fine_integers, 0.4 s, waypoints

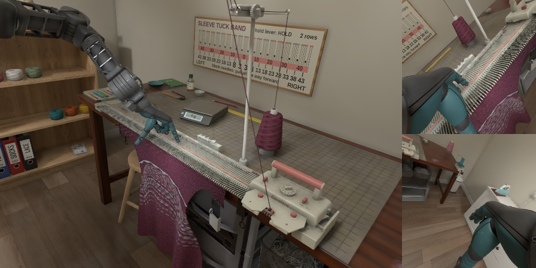R 369 -543 1006, 0 0 -100, 100 0 0, 96, tips 15 -12 123, 21 106 124, 4 106 125, -13 107 122. L 476 383 803, 1 0 -100, -89 -46 -1, 89, tips 13 31 114, 21 -106 124, 5 -40 64, -10 -38 59. Base. Camera 642 -410 1224, -3 90 -43, 100 6 6
36856,-54290,100601,-22208,-22211,-1,9600,1493,-1203,12307,2112,10564,12424,394,10633,12533,-1255,10668,12163,47585,38282,80265,-26799,16354,-109,8872,1303,3061,11400,2088,-10633,12398,525,-3989,6414,-1031,-3783,5889,0,0,0

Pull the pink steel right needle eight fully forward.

36878,-54294,100627,-22210,-22213,-2,9600,1492,-1200,12307,2112,10562,12425,393,10631,12533,-1256,10666,12164,52446,39690,80542,-26817,16378,-72,8838,1307,3053,11406,2107,-10569,12422,527,-3907,6493,-1035,-3790,5891,-8,-18,2
